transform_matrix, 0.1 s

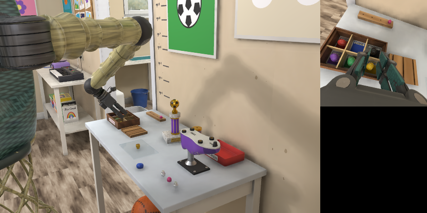R 841 68 840, 54 -35 -76, -54 -84 0, 27. Base. Camera -407 -877 1344, 84 46 -29, 48 -88 -3
matrix: 0.639 -0.544 0.544 0.841 -0.417 -0.839 -0.349 0.068 0.647 -0.004 -0.763 0.840; gripper: 0.027
base: 0.000 0.000 0.000

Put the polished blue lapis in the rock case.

matrix: 0.637 -0.548 0.543 0.840 -0.420 -0.837 -0.351 0.068 0.646 -0.004 -0.763 0.843
